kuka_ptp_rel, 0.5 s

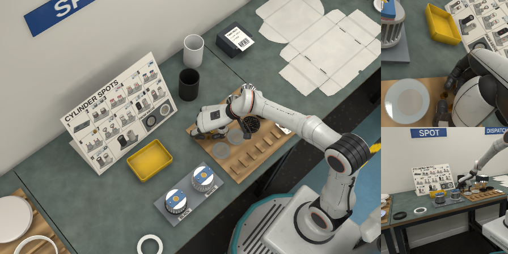R joints 10 8 115 33 49 -97, 592 30 -3, 1 0 -100, 73 69 0, 12, tips 24 43 154, 25 90 156, 8 62 106, -14 57 94, -30 55 84. Torso joints 325. Base. Camera 214 678 1566, 26 -36 -89, -76 -65 4

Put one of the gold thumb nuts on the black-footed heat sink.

PTP_REL {A1 0.10, A2 0.21, A3 -0.32, A4 -0.20, A5 0.57, A6 0.15}
GRIP(3.1)
SET_thumb({thumb_x 0.2, thumb_y 6.3, thumb_z 0.0})
SET_index({index_x 0.4, index_y -7.2, index_z -0.3})
